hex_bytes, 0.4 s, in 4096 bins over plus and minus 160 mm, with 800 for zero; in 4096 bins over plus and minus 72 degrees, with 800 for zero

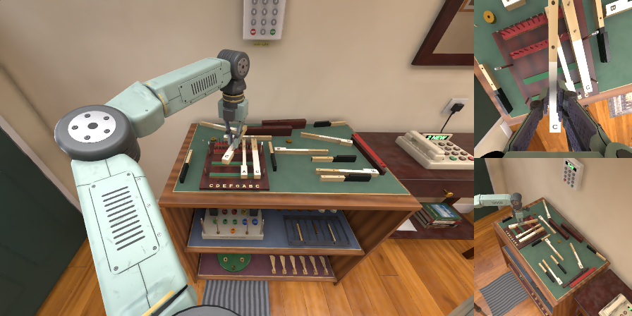R -12 366 539, 0 100 0, 94 0 -34, 12. Base. Camera 519, 0 64 77, 100 0 0

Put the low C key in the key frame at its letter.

7D146A8D77FB806636FFF800800800
